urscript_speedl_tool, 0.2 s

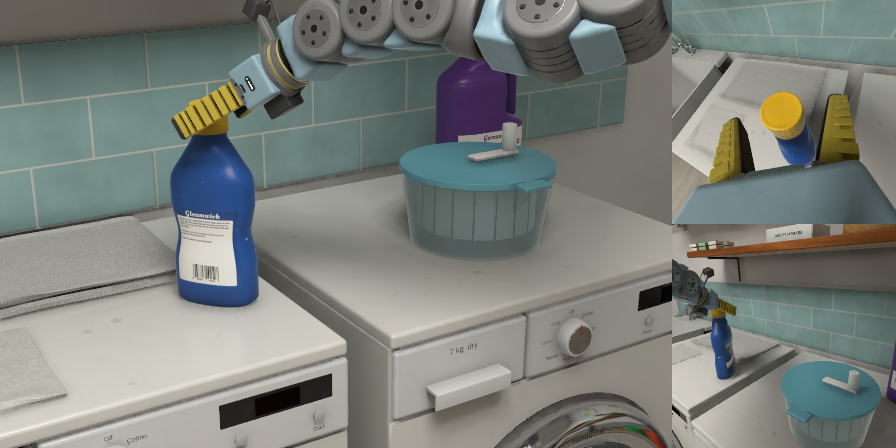R -165 292 1219, -74 54 40, 48 -1 88, 92. Base. Camera 537, 0 34 94, 100 1 0

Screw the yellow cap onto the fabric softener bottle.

speedl(in_tool([0.000, 0.000, 0.000, 0.00, 0.01, 0.01]), a=5)
rq_move(0)
set_base([0.000, 0.000, 0.00])
